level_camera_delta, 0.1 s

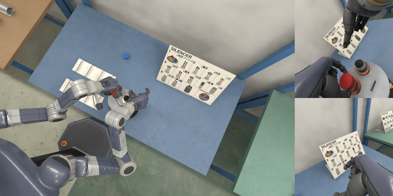R -36 924 208, -9 76 64, 99 0 13, 44, tips 15 7 125, 15 87 126, 6 44 74, -10 40 66, -21 39 60. L -171 974 213, 4 100 -7, -85 0 -53, 22, tips 12 -20 124, 24 -70 126, 6 -45 62, -10 -43 56, -22 -42 51. Base. Camera 1260, 1 98 18, 100 -1 0

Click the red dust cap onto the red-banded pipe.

R500500500500500500499t500500500i500500500m500500500r500500500l501500499 L500500501500500500486t507462487i497537483m500500500r500500500l501500500 B500500500
